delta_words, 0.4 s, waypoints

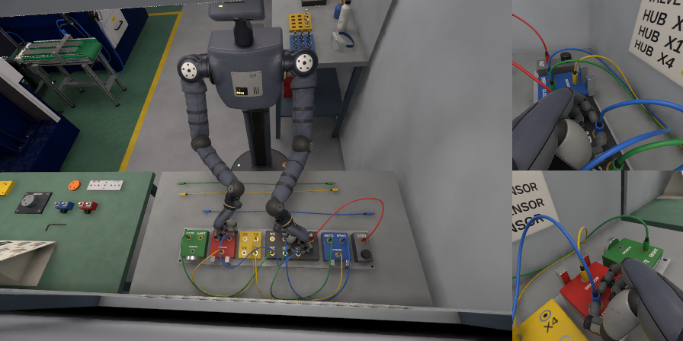R -196 994 227, 24 72 -65, -92 -3 -39, 9, tips 20 30 107, 18 62 108, 7 45 62, -10 43 56, -22 42 51. L 98 984 158, -6 75 -65, -99 3 13, 9, tips 19 -30 107, 18 -61 108, 7 -46 63, -10 -43 56, -22 -42 51. Base. Camera 1053, -7 87 49, 100 8 0

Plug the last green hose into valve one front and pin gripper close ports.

R left 9 up 29 away 26 open 2t498499500i500503500m499498511r500498506l501498506 L right 3 up 30 away 26 tipaway 0 open 2t498501499i500497500m499501510r500502507l501502507 B500500500
